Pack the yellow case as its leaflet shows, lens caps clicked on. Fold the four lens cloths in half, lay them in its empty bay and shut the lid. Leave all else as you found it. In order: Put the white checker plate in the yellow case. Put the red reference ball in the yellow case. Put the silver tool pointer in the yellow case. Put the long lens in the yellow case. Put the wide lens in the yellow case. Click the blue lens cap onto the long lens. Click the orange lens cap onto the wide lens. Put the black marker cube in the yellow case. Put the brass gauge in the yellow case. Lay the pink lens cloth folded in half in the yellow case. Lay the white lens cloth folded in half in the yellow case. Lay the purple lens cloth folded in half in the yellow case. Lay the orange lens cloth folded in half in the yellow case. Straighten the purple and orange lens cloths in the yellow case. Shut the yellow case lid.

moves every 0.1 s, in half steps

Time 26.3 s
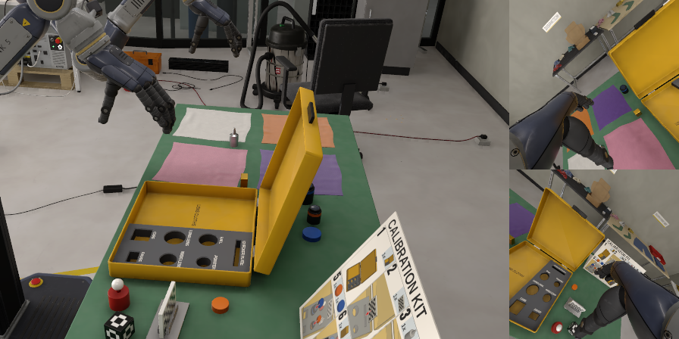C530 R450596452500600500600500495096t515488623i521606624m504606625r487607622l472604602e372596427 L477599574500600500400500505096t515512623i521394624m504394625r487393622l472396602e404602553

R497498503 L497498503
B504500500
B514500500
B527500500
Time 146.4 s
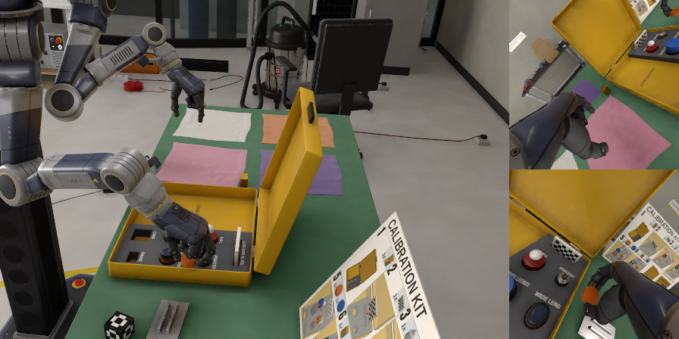C530 R472670450501600500600499495028t515524624i525567625m506567625r490542556l478542551e382647478 L458648577500600500408500539041t515492625i515415626m506456575r490460566l478461559e380633554

R438502548
R444508554
R455516554
R470518549
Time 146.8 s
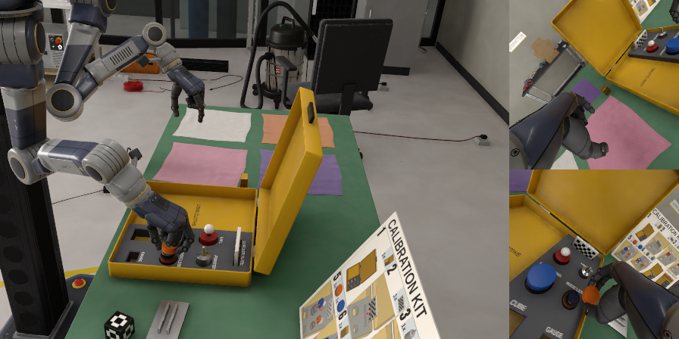C530 R462672460501600500600499495028t515524624i525567625m506567625r490542556l478542551e378647502 L458649577500600500408500539041t515492625i515415626m506456575r490460566l478461559e380634554

R483514536
R488510522e498490540
R493504510e502494521
hold
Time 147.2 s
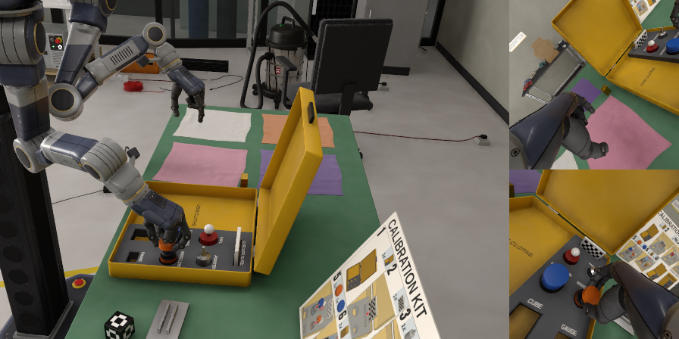C530 R459674465500600500600500495028t515524624i525567625m506567625r490542556l478542551e378645511 L458649578500600500408500539041t515492625i515415626m506456575r490460566l478461559e380633554

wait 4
R497500500
hold
R499500501
Rt503519495i497489497m499490496
hold
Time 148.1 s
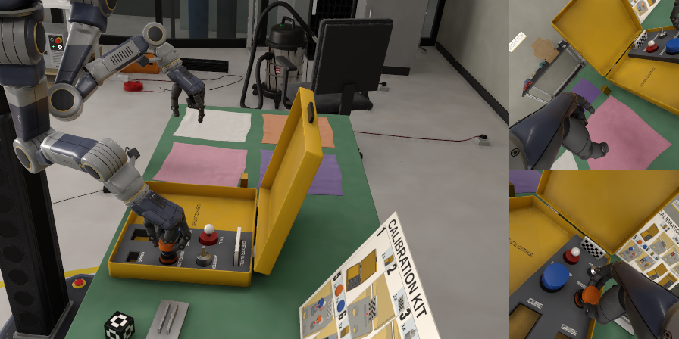C530 R459675465500600500600500495028t516524624i525567625m506567625r490542556l478542551e378645511 L458649577500600500408501539041t515492625i515415626m506456575r490460566l478461559e380633554

hold
R499500501
R500502500
R500506500t500519495m501492497
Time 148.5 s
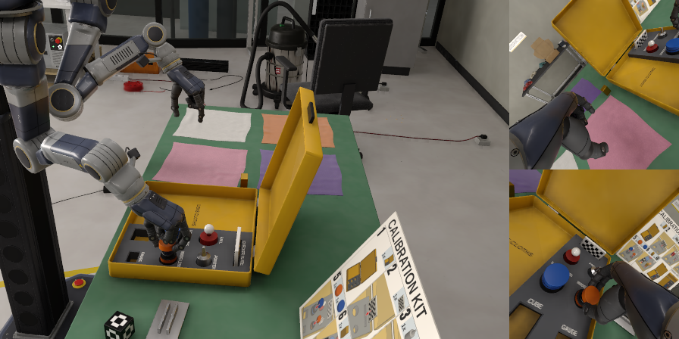C530 R459675465500600500600500495027t517524624i524567625m505566624r490542556l478542551e378645511 L458649577500600500408501539041t515492625i515415626m506456575r490460566l478461559e380633554

R500510500
R499512501
R499514501
R499514501
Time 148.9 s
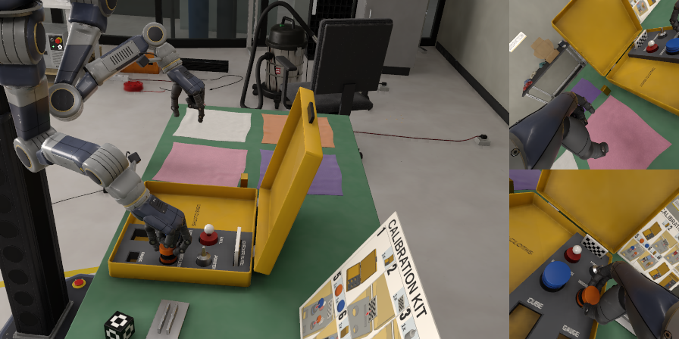C530 R460678465500600500600500495028t516524624i524567625m506566625r490542556l478542551e378645512 L458649577500600500408501539041t515492625i515415626m506456575r490460566l478461559e380633554

R499510501
R499506501
R499504501
R499502501
